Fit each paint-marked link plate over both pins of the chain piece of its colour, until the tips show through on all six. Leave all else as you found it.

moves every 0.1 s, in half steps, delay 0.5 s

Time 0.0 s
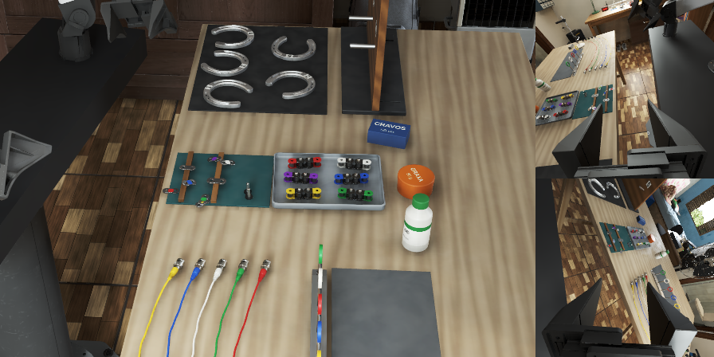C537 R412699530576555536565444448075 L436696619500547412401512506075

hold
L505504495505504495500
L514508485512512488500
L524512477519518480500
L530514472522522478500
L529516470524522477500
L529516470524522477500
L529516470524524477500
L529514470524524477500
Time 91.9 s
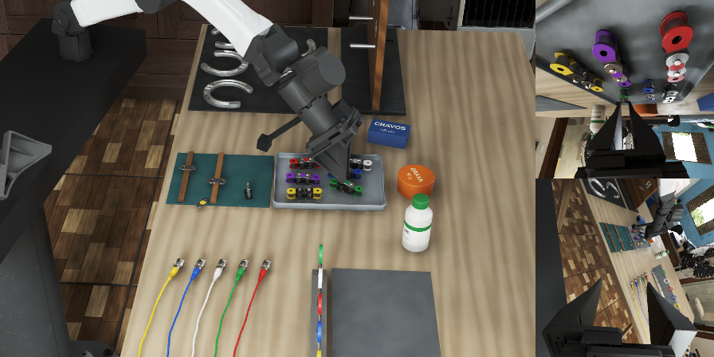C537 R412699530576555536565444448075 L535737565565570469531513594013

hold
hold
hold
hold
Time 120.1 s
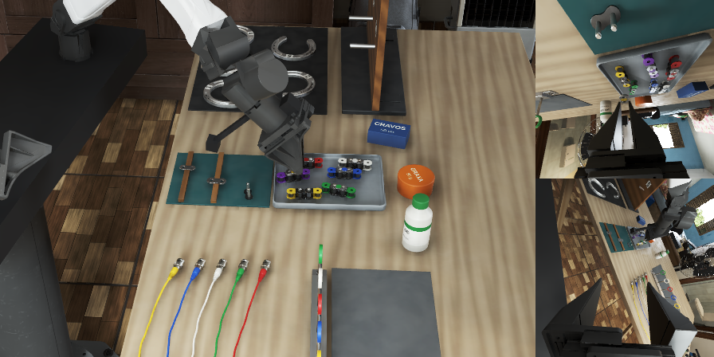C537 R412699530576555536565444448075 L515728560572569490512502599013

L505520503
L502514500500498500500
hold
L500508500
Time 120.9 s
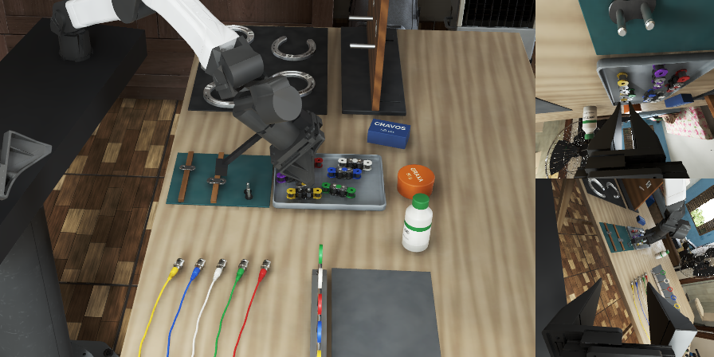C537 R413699530576555535565444448075 L520734560572569504492503600013

L484480511501498504500
L475478519501500506500
L465480519499502508500
L460486525497500509500
L454492527497500509500
L445506532498500511500
L441520533498500513500
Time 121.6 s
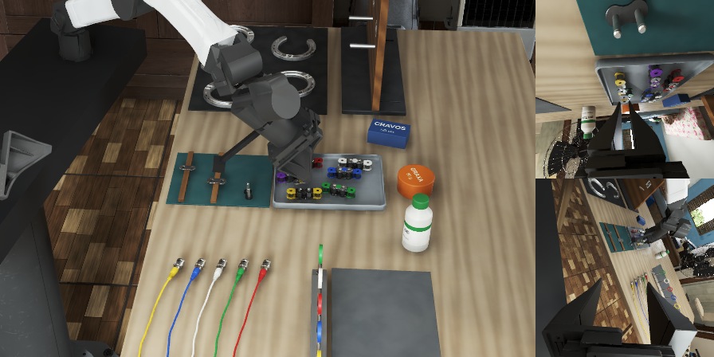C537 R412699530576555536565444448075 L518733561571570505491502600013

L446532530498500513500
L461536519497500509500
L477528508
L488518502498500502500
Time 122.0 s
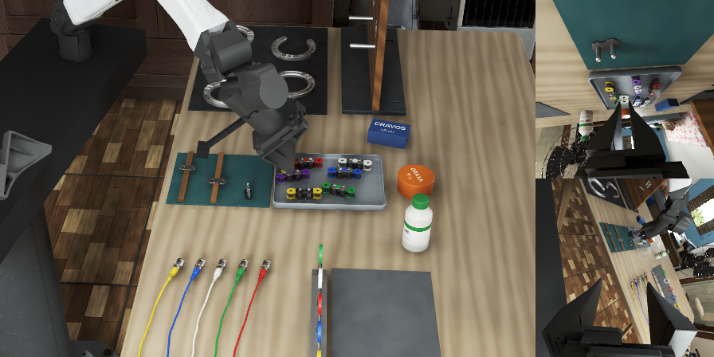C537 R412699530576555536565444448075 L510732567566575505491501600013

L495508497
L497504494
hold
hold
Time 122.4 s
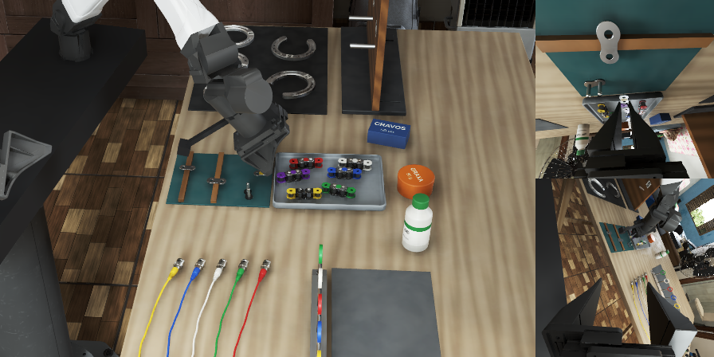C537 R412699530576555536565444448075 L500739572560580505491501600013

hold
hold
hold
L500510500
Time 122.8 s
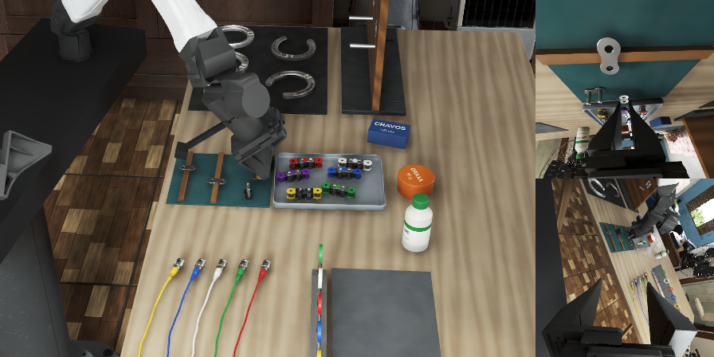C537 R413699530576555535565444448075 L499741572560580504491501600013

L500514500
L498516498
L498514500
hold
L496508501500500500510
L496508501500500500505
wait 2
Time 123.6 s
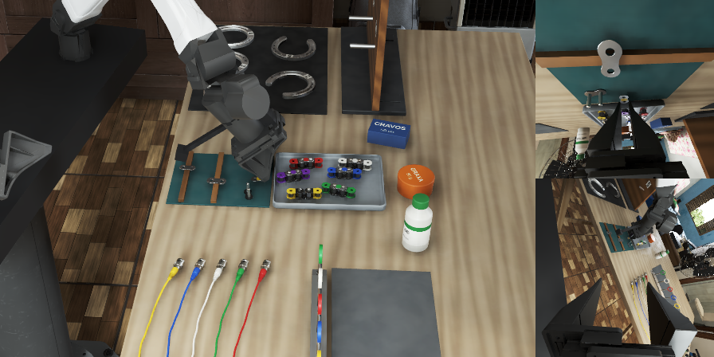C537 R412699530576555535565444448075 L500742572560580504491502600013

hold
hold
hold
hold
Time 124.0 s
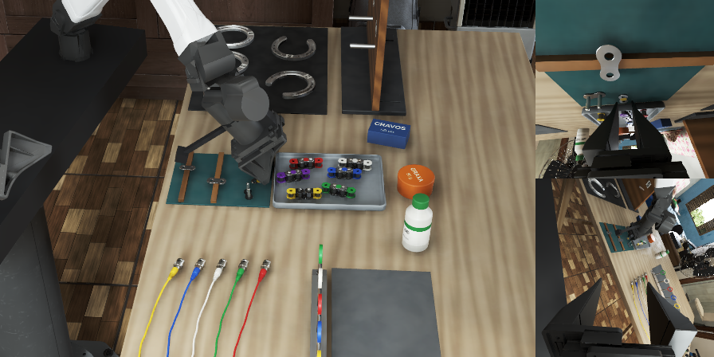C537 R412699530576555536565444448075 L500743572561579504491502600018

L490496502501504496500
L484486499500506490503
L480480500497506484500
L483480495495506483500
L489482496497504484500
L493486495498504488500
hold
L498496498
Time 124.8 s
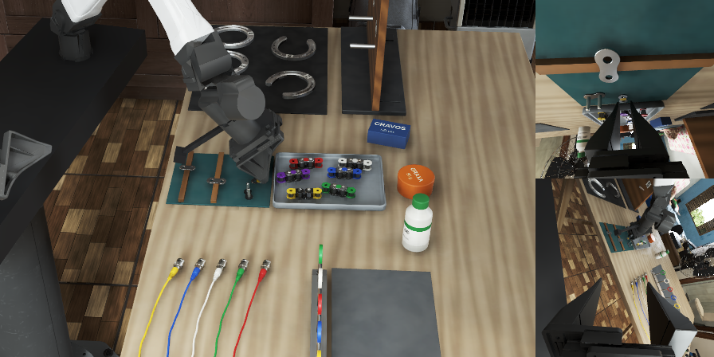C537 R412699530576555536565444448075 L498742572563578503493502600019

hold
hold
hold
hold
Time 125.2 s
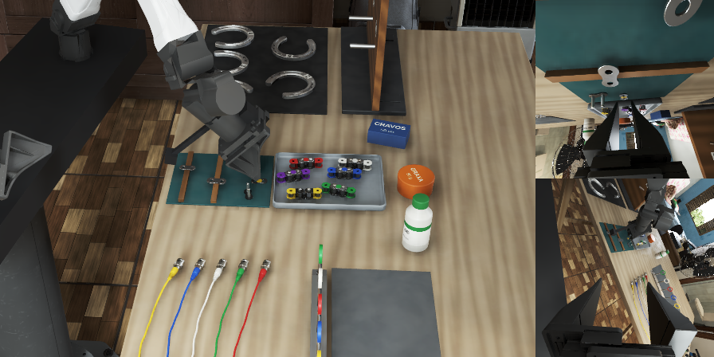C537 R412699530576555536565444448075 L496740572570572500496504600021

hold
L500506502497500496500
L499516504
L496516501
L500512498
L500514502
L494518503500500500500
hold
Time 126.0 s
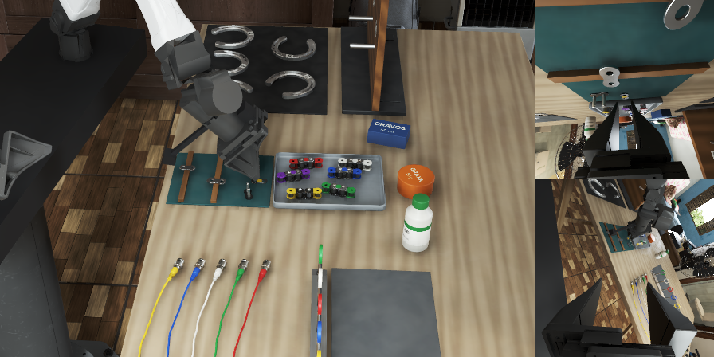C537 R412699530576555536565444448075 L496740572571571499496505600021

hold
hold
hold
hold
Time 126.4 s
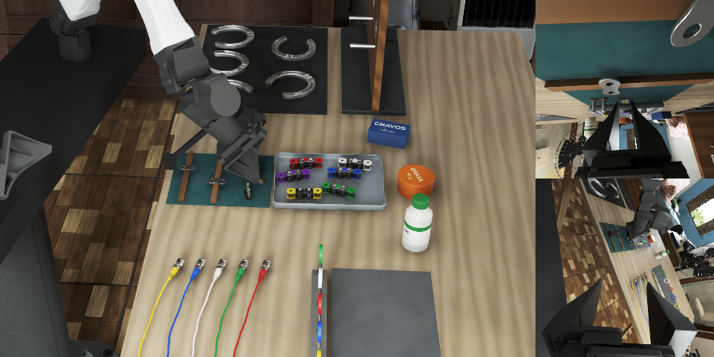C537 R412699530576555536565444448075 L495743572572570498497507600021

L493516505
L491518508501502504490
hold
L490520502501502504496
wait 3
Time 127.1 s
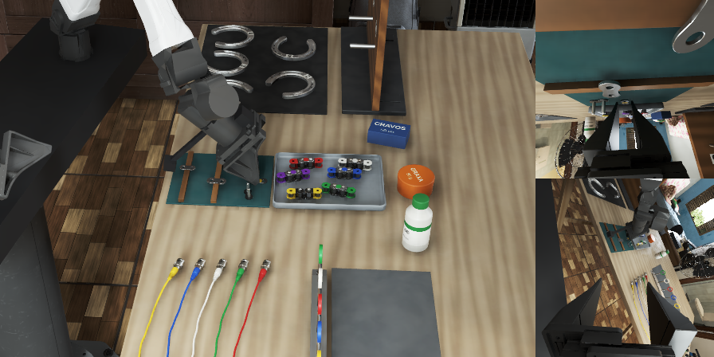C537 R412699530576555536565444448075 L496743572572569498496507600019

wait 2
L496500503
L506480497
L529456481505504503500
L559436465504504497500
L577440454501504496500
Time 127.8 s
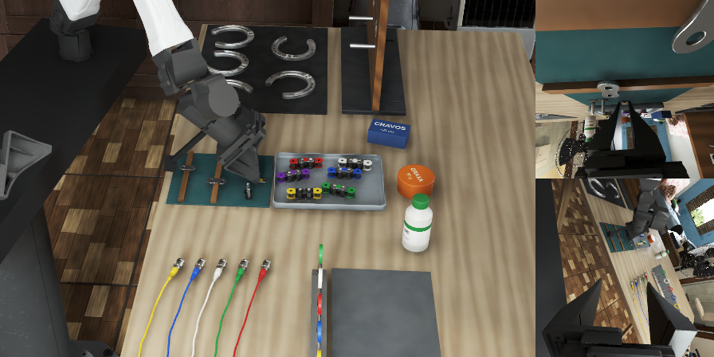C537 R412699530576555536565444448075 L496743572573569497497507600013

L575462456503504495500
L563494464
L548516473506504499500
L530526485
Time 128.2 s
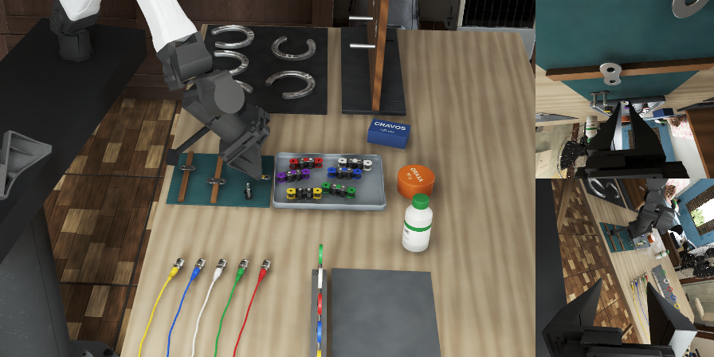C537 R412699530576555536565444448075 L499738570571570499498504600013

L515524493
L508516499
L504510501
L502508502
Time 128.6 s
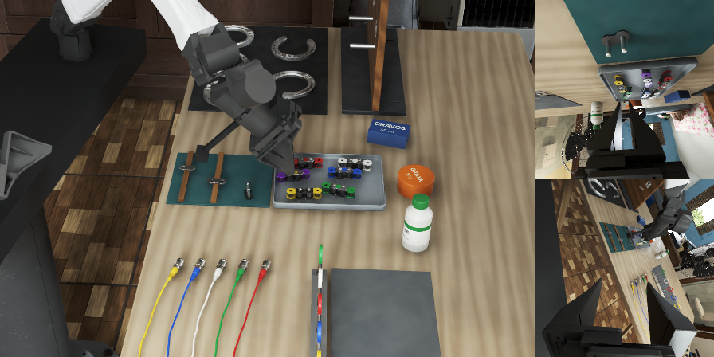C537 R412699530576555536565444448075 L513731562574568497500504600013

hold
hold
L500506502
hold
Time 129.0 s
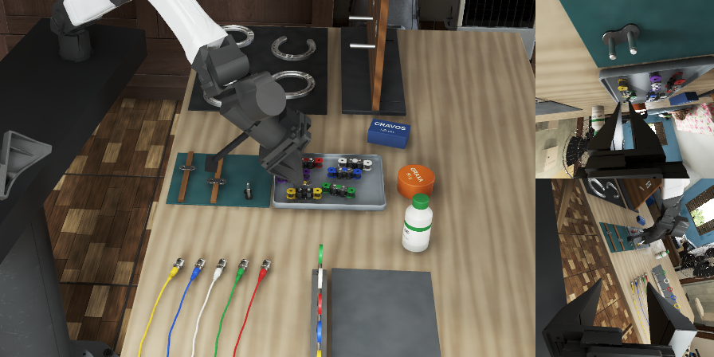C537 R412699530576555536565444448075 L516734560574568498501502600013

hold
L499512504502500502500
L497516505
L499518508
L499520508
L496520503
L501518504
L503516504
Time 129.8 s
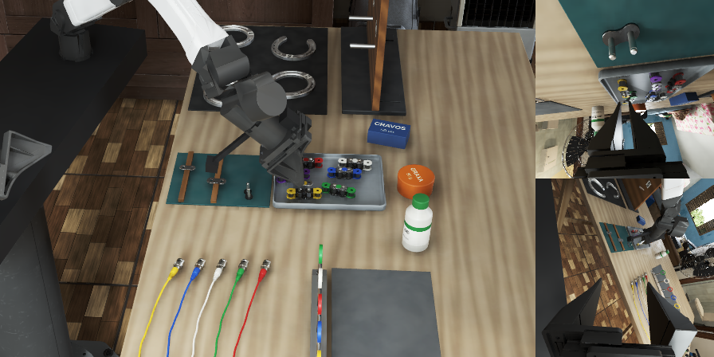C537 R412699530576555536565444448075 L516735560574568498501502600013

L500516502
L499518504
L497522505
hold
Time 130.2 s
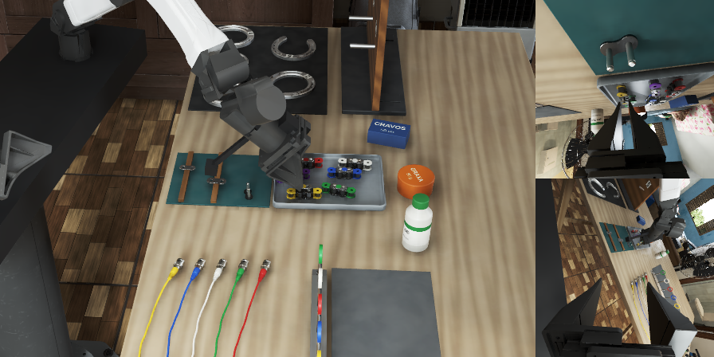C537 R412699530576555536565444448075 L515737560574568498501502600013

hold
hold
hold
hold
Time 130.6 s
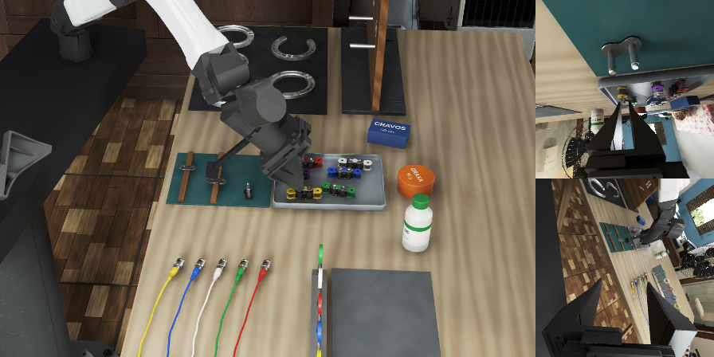C537 R412699530576555536565444448075 L516738560574567497501503600013

L495518507503500504510
L495518507503500504507
hold
L497516505
L497504505
L495484505
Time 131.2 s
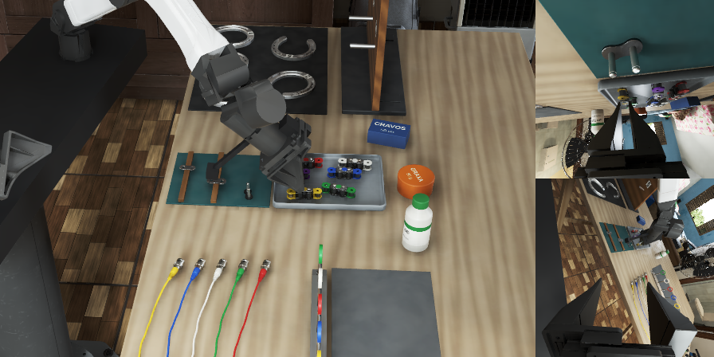C537 R412699530576555536565444448075 L516738560574567497501503600017

L491456508503500504500
L488422510501500506500
L480394512497500507540
L468382514494502509540
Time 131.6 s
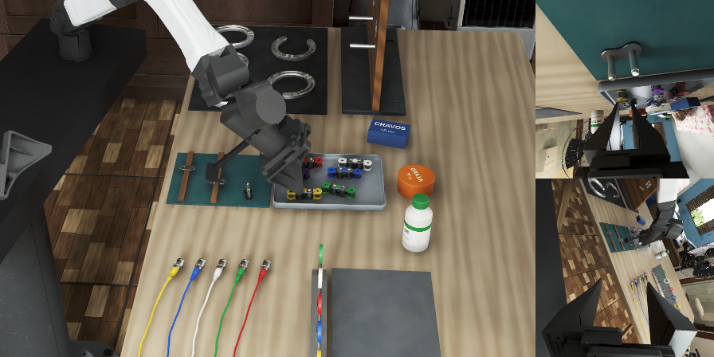C537 R412699530576555536565444448075 L516739560574567498501502600020

L456390526495500515540
L439406531496502521530
L430434539498502525500
L427462544499502527500
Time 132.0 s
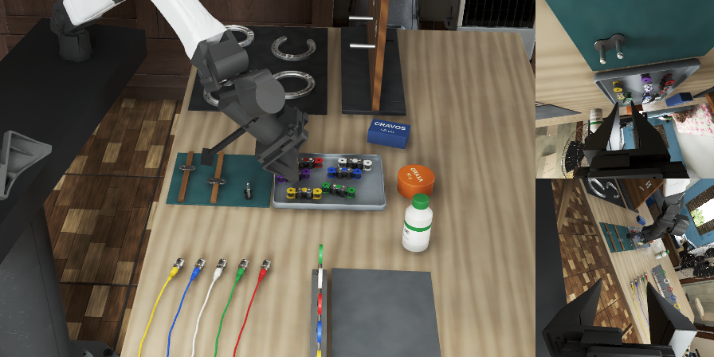C537 R412699530576555536565444448075 L513731562571571499502500600020

L436492540498502523500
L454518529497500517500
L473528517
L489524506499500504500
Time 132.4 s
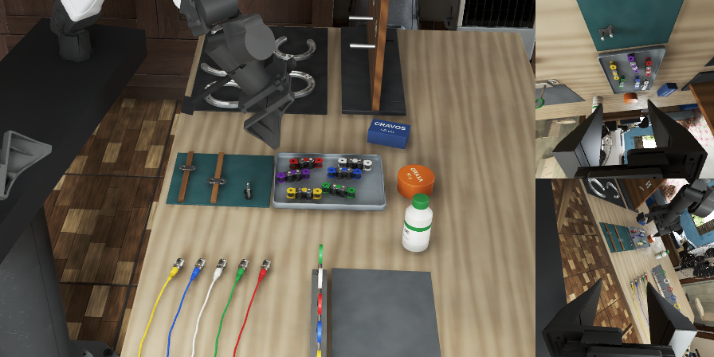C537 R412699530576555536565444448075 L503711567563578496502503600075

L499512504
L502504500
L500504500
hold
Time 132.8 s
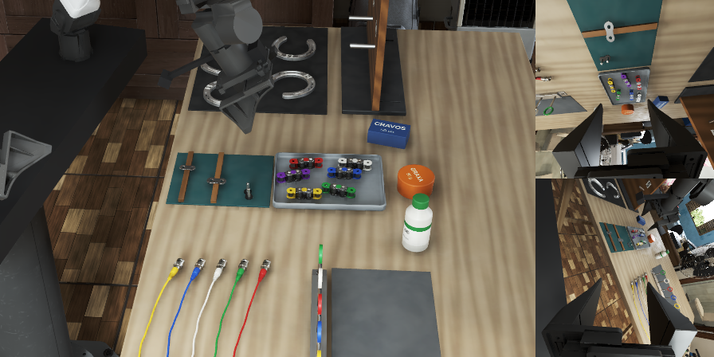C537 R412699530576555536565444448075 L492712574551586495503504600075

hold
hold
hold
hold
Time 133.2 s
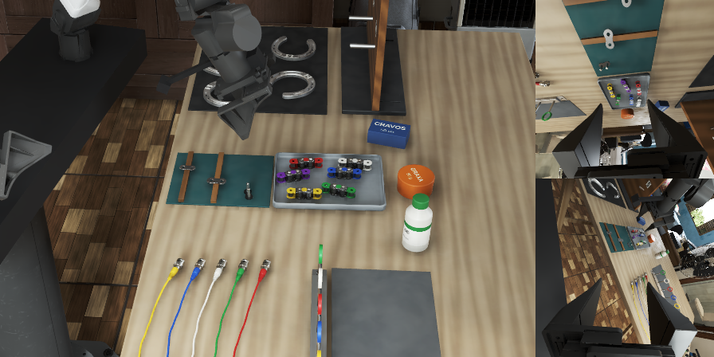C537 R413699530576555535565444448075 L492715574550586495503505600075

hold
hold
hold
hold
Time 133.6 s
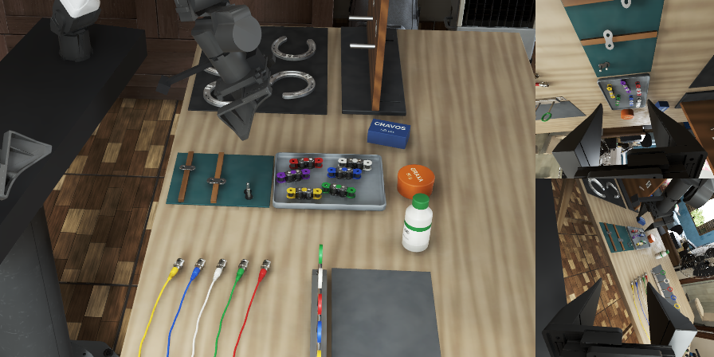C537 R412699530576555536565444448075 L492715574550586495503504600075

hold
hold
hold
hold
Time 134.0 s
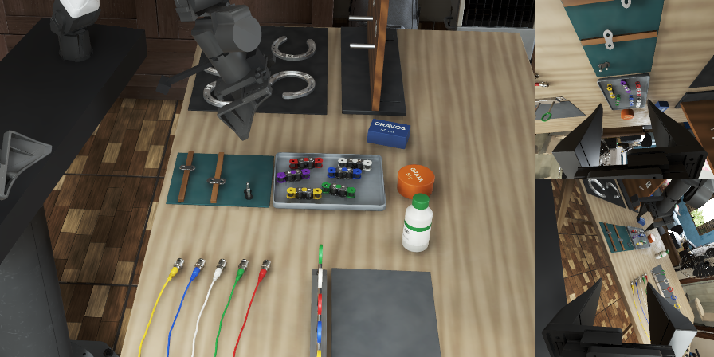C537 R412699530576555536565444448075 L492715574550586495503504600075

done
